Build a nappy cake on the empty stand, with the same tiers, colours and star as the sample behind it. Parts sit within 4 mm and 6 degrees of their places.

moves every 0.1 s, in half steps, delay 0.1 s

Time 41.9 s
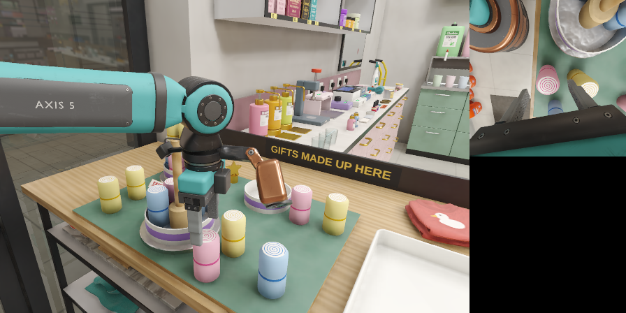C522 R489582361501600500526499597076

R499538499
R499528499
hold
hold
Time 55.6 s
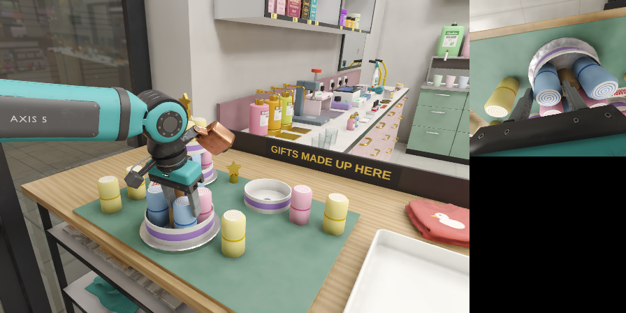C522 R474586388511597522413499549057

R499450499499500499500
R515430490494494500500
R543426478487482504500
R574448466479472510503
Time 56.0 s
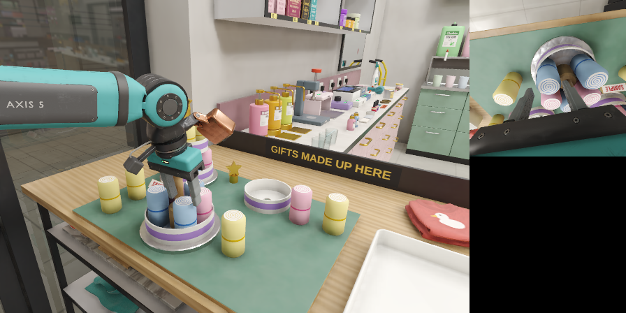C522 R477576386510598519411500546057

R593476461475466512500
R598496464472464509504
R599504475470464508500
R596506495472464506505
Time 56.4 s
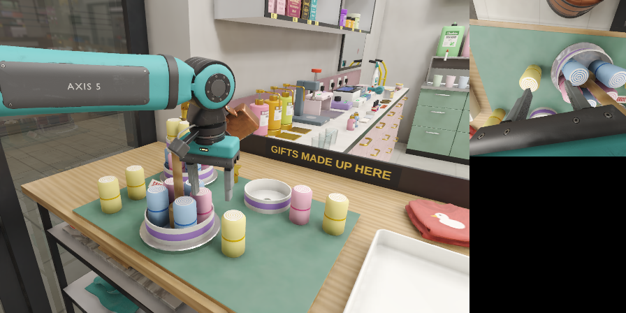C522 R495573380501600504403500525064

R594506515472464506500
R588506529472464503504
R583504541472464501500
R579504548470464499503
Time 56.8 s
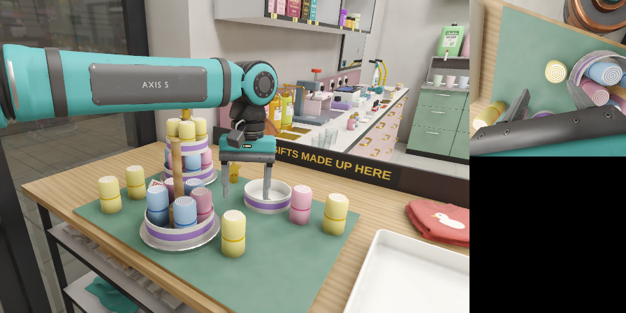C522 R510574384499599488400500504073

R577504552472466498500
R578504558472466495500
R580504561473464493500
R582502565472464492500
